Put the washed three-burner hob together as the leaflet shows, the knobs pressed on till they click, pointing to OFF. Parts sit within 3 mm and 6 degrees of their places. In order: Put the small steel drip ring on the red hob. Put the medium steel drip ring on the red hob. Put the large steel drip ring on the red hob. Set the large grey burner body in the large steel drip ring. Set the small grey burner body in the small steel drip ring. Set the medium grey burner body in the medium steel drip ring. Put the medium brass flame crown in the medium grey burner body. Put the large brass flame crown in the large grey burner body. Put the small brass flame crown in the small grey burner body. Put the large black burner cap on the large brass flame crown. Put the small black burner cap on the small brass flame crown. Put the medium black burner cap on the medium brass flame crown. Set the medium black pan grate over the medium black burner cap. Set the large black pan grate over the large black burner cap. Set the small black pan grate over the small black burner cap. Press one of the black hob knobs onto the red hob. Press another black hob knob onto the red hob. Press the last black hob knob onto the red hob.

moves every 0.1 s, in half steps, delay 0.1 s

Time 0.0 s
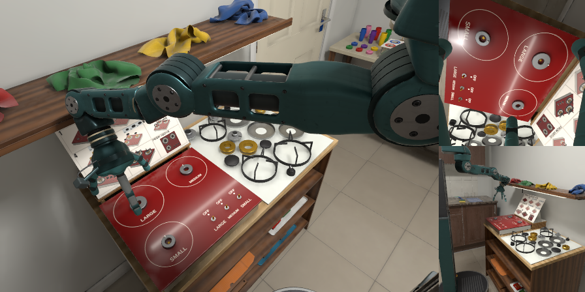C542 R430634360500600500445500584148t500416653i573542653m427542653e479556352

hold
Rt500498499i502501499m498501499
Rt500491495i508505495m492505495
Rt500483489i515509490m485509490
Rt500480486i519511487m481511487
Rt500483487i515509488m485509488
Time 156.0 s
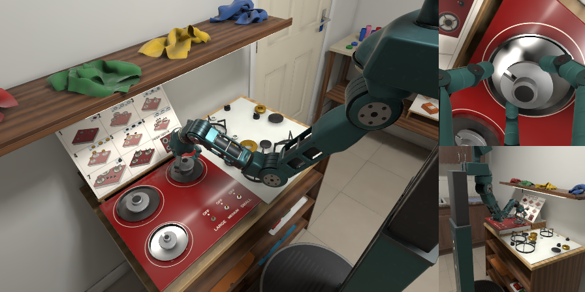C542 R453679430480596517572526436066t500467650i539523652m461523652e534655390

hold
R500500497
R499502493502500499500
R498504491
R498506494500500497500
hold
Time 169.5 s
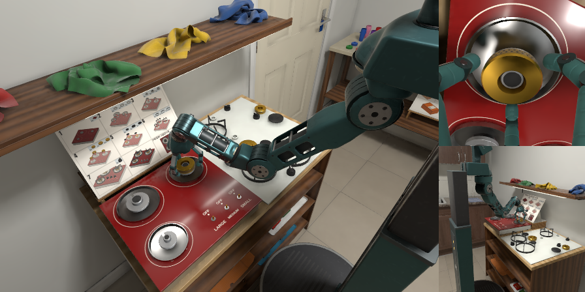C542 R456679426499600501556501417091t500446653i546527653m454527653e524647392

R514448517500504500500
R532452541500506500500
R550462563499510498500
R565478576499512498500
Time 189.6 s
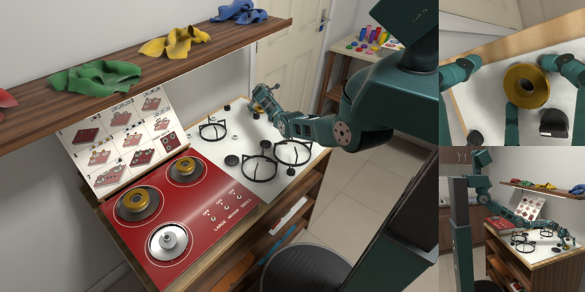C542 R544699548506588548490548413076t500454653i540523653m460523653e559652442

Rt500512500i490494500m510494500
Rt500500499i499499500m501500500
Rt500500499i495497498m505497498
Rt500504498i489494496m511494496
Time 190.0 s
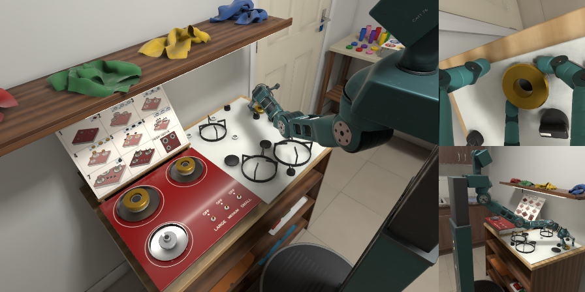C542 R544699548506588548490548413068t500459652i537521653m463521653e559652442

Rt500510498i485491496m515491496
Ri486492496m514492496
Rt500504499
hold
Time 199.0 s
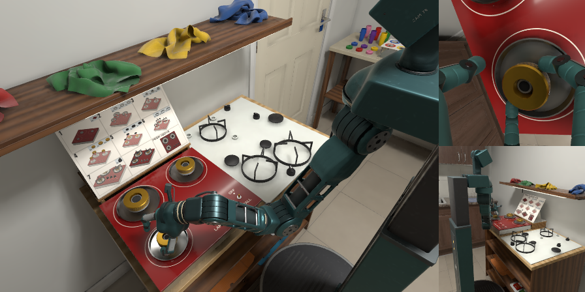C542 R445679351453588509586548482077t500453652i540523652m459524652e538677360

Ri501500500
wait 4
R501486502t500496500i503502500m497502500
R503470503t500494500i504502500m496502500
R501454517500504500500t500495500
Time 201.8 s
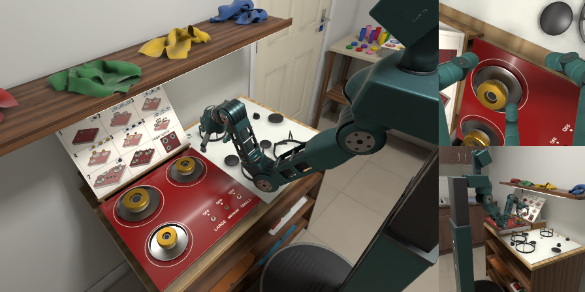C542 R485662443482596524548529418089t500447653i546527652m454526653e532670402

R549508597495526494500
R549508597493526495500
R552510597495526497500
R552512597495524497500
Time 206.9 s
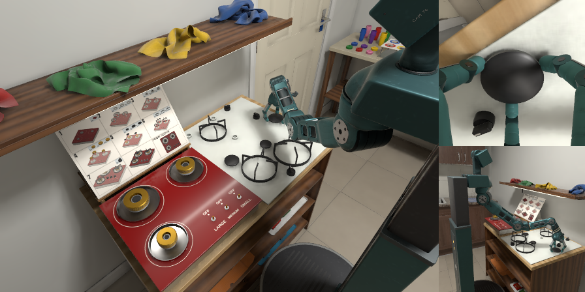C542 R561702523500600501470501404073t500456653i539522652m461522653e568656442

R498478501
R485470494502498496500t500510498
R462472479502494493500
R440474462502488490500
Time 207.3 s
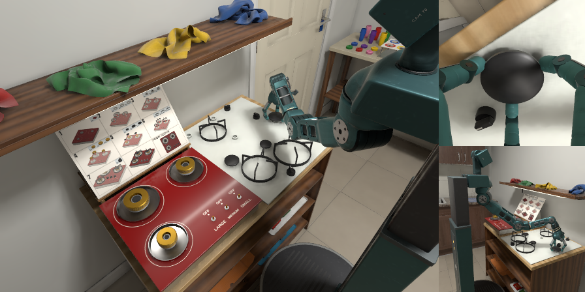C542 R559698523502600501471502404072t500456652i539522652m462522652e565656441

R422472450503484487500
R413470445504484486500
R410472442503484487500
R413472442504482489500
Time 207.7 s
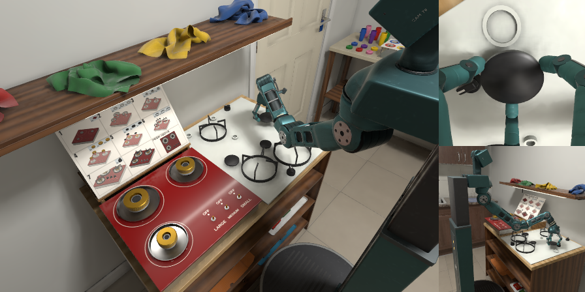C542 R541692511511599505484507402072t500456652i539522652m462522652e556661434

R413472439504482492500
R413470439505480493500
R415470438505480493500
R416472437505480496500
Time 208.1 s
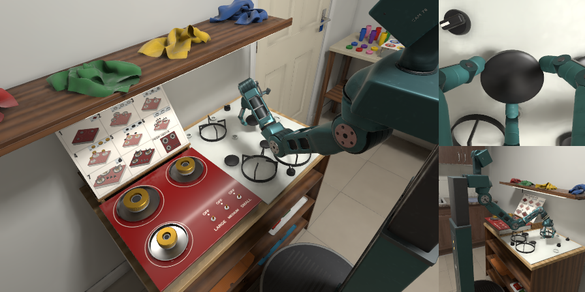C542 R526687500515598510496511401072t500456652i539522652m462522652e546663426

R416474437505480496500
R416474440503478497500
R413474439502478496500
R413474439502478496500
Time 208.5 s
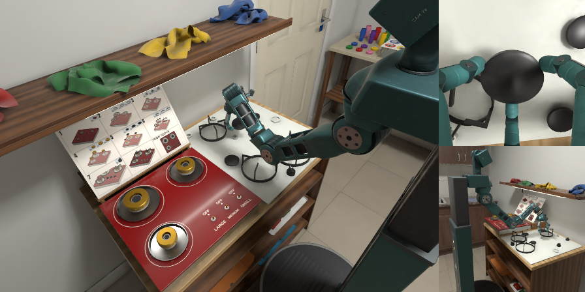C542 R506681486516597516513514402072t500456652i539522652m462522652e538663419

R415476438503476497500
R415476438503476497500
R415476438503476497500
R416476437502476499500
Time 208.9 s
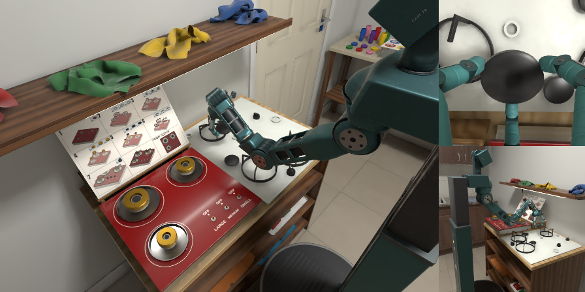C542 R488676474515597521530516406072t500456652i539522652m462522652e529661413

R416476437502476499500
R418476436500476497500
R418476433502474496500
R420476429502474499500
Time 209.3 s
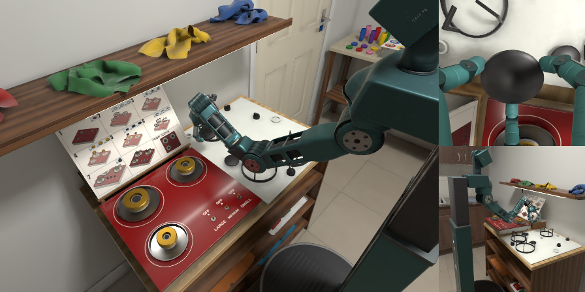C542 R473672462514596524544516412072t500456652i539522652m462522652e520656406

R422476427502474499500
R426478426502476499500
R426478424502476499500
R428480422499474498500
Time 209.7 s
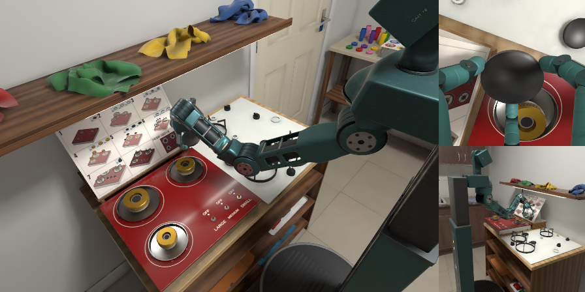C542 R455667445510595528562516423072t500456652i539522652m462522652e513651397

R429480421497472500500
R431482420497474500500
R432484418497474500500
R433486416494472499500
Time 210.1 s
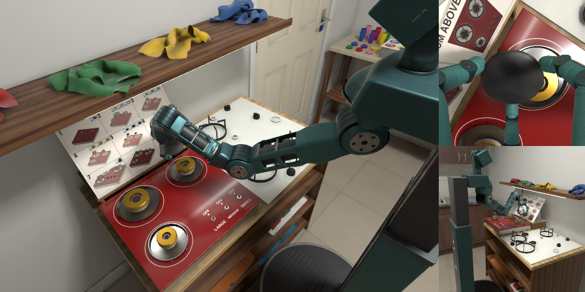C542 R440664428506596528575514436072t500456652i539522652m462522652e506644390

R434490417493472501500
R435494416490472500500
R438500413486474502500
R444508411483476501500
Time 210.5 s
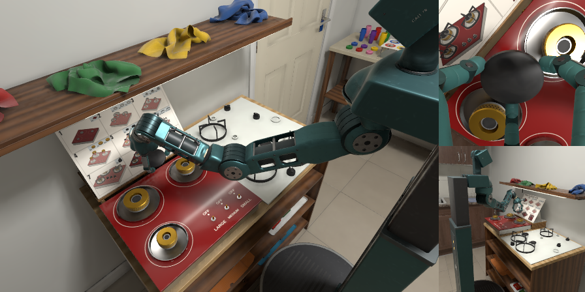C542 R427663411501597522587510451072t500456652i539522652m462522652e501636383

R452520410478478502500
R464528413477480501500
R476534424476486499500
R487534443480492498500
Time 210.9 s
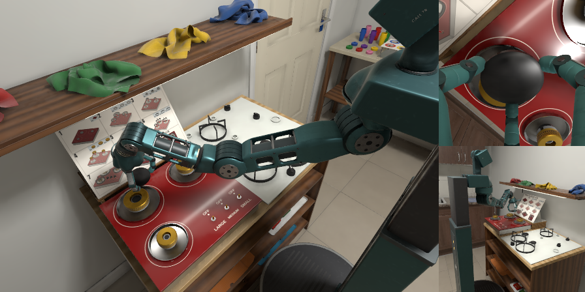C542 R419668394500600509592504462072t500456652i539522652m462522652e499630379

R493534467487496500500
R496526483491500502500
R499514493496500501500
hold
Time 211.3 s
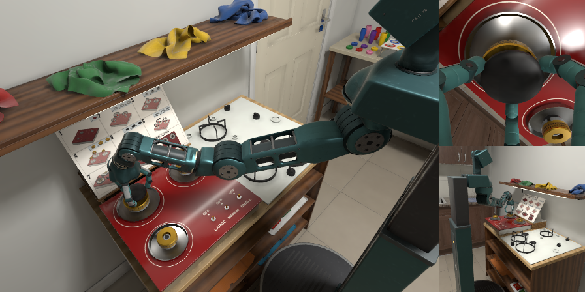C542 R417674387500600500593500464072t500456652i539522652m462522652e499630378

hold
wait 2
R501498502
R503498503
hold
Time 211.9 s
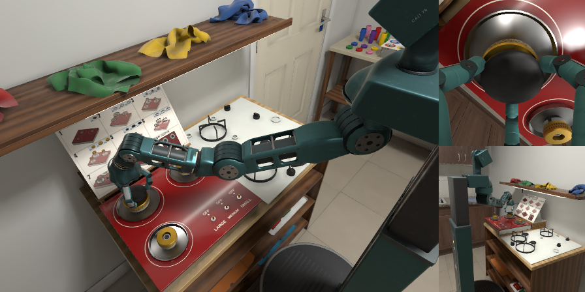C542 R418674387500600500593500464072t500456652i539522652m462522652e499631378

hold
hold
R499498498
R495502497
R493504495
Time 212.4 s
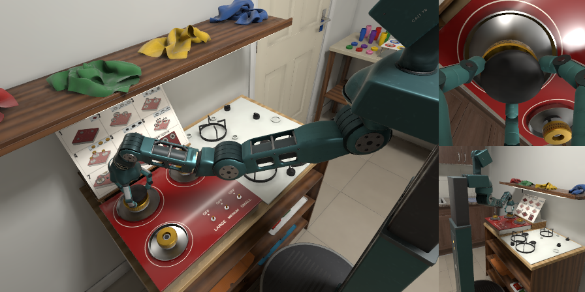C542 R417675387500600500593500464072t500456652i539522652m462522652e499630378

hold
R499504498
R500506500
R502510499
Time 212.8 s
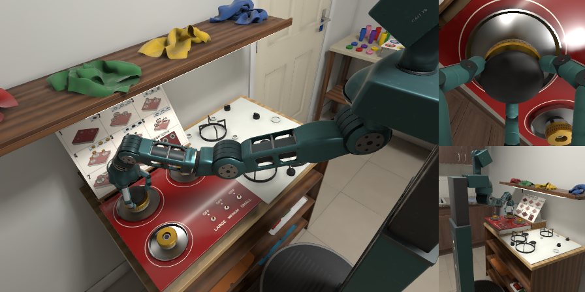C542 R417676387500600500593500464072t500456652i539522652m462522652e498629378

R500510500
hold
R501500502
hold
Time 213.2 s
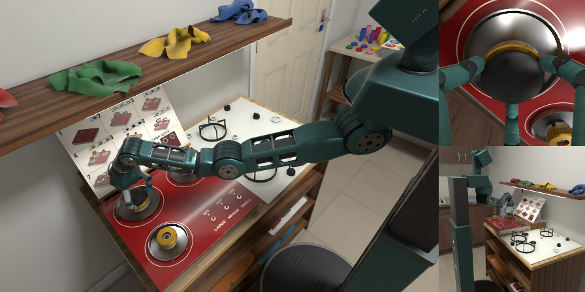C542 R417677387500600500593500464072t500456652i539522652m462522652e499630378

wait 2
Rt500506499i491495498m509495498
Rt500502500i498499500m502499500
Rt500499500i501500500m499500500
Rt500499500i501501500m499501500
Rt500498500i501501500m499501500
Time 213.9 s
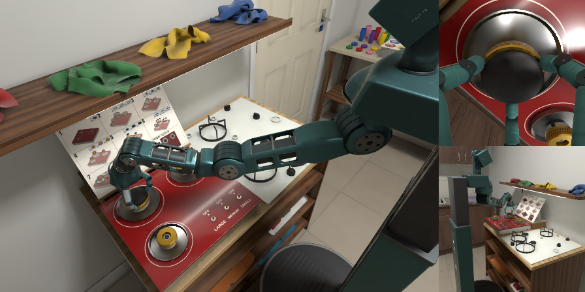C542 R417677387500600500593500464076t500454652i540523653m460523653e499630378

Rt500498500i502501500m498501500
R500500500t500494500i505503500m495503500
hold
Ri503502500
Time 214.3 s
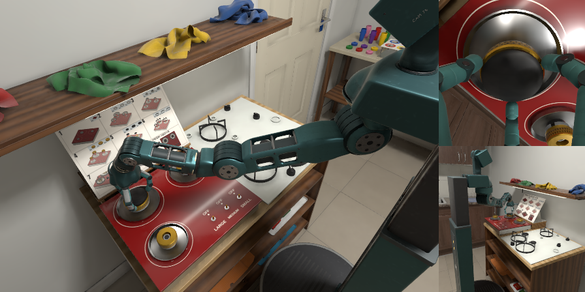C542 R417677387500600500593500464085t500449653i544526653m456525653e499630378

hold
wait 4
R500490500
R502478499
R500470500
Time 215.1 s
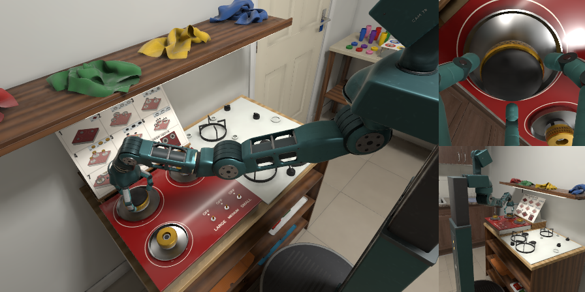C542 R417675387499600500593501464087t500448652i545526653m455526653e498629378

R502474499
R500482500
hold
hold
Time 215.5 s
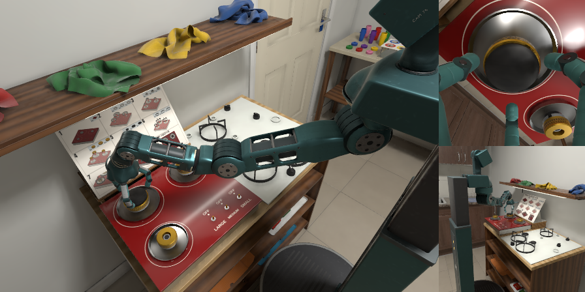C542 R417672387500600500593500464087t500448652i545526653m455526653e498628378

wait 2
R502486506t500503500i498499500m502499500
R507474515503504500500t500509500i493496500m507496500
R515466534506508501500t500502500i498499500m502499500
R525468552506512501500t500505499i493496499m507496499
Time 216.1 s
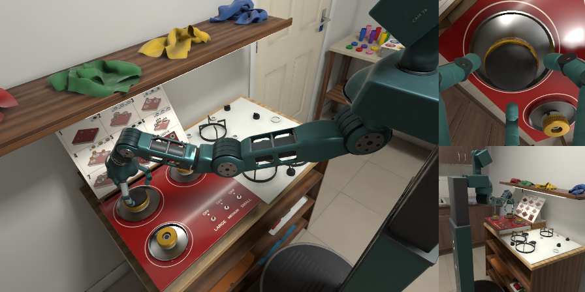C542 R418668389499600501593501462079t500453653i542524653m458524653e498628379

R539468572507518499500t500503500i497498500m503498500
R552472584508522501500t500505500i496498500m504498500
R563476588508524501500t500501500i499499500m501499500
R570482585507526499500t500504499i493496499m507496499
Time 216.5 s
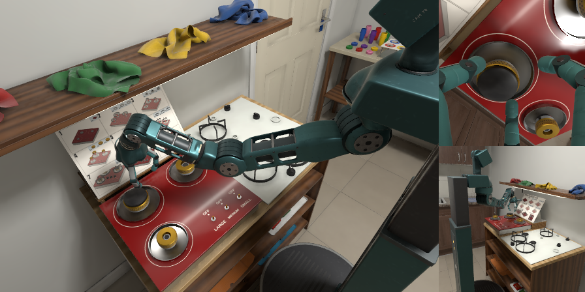C542 R426662404499600507587504450070t500457652i538522652m462522652e501636385

R578486578507528499500t500502500i498499500m502499500
R585492575507528499500t500503500i497498500m503498500
R592496570504528499500t500500501i502501501m499501501
R593500565502530499500
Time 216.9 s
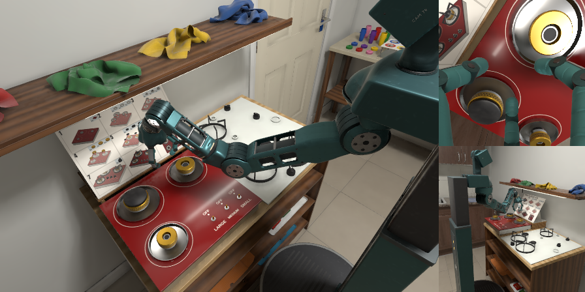C542 R443659420500599511575508435063t500460652i534520652m466520652e507646392

R595504561500532500500
R598510559501534502500
R598516556500536503500
R596520553497538503500
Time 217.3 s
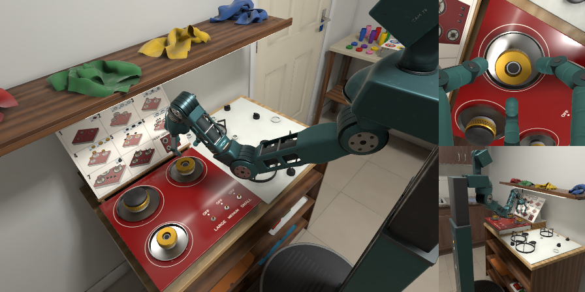C542 R463660433501599512558509419066t500459653i536521653m465520653e516655398

R593522553497538503500
R589526551498538501500
R583528550498538501500
R579530549500538503500
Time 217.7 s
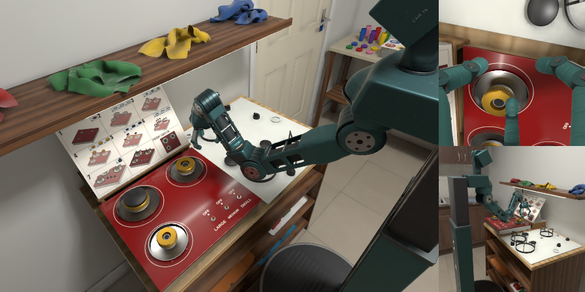C542 R484666445501600509531509405066t500459653i536521653m465520653e525662404

R575534550500538503500
R572538546500538503500
R573540544500538503500
R573544538498538501500
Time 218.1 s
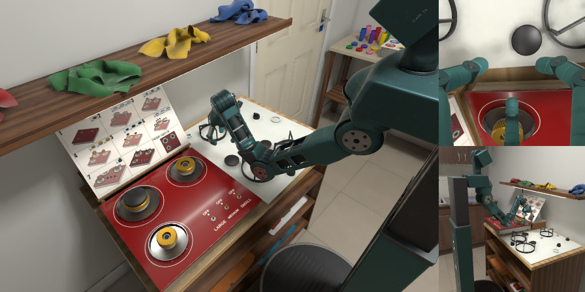C542 R499673454500600509504509400066t500459653i536521653m465520653e534668407

R569548526497534500500
R558552514496528498500
R541546502494520499500
R525538495494512499500
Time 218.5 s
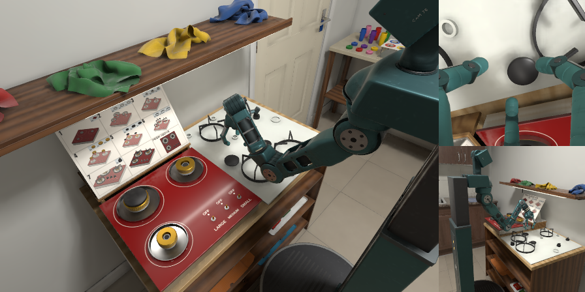C542 R511684458502600505483505402066t500459653i536521653m465520653e543674407

R511524494
hold
hold
hold
